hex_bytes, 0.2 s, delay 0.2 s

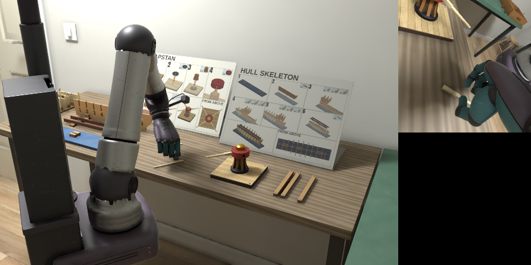R -94 613 1202, 0 100 0, 40 0 -91, 9, tips 17 30 107, 18 64 108, 7 44 74, -10 40 66, -21 39 60. Base. Camera 1439, 0 40 92, 100 1 0

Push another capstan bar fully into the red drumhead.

8078008B2800800800E82800800800800800800800800800800800800800800800800800800
